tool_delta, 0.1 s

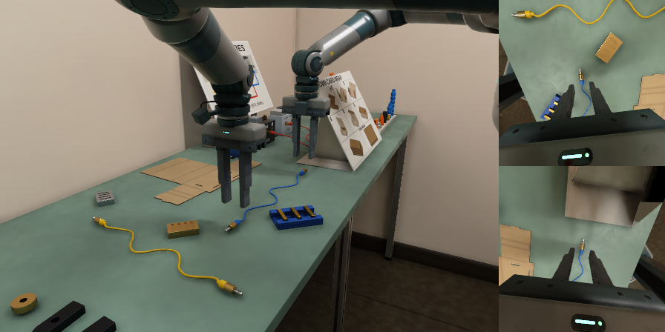R 158 326 1035, 0 100 0, 87 0 -50, 36. L -34 325 715, 0 100 0, -84 0 54, 36. Base. Camera 392, -1 33 94, 100 2 0

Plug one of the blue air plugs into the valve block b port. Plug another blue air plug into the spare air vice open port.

R500500505 L501500504 B500500500
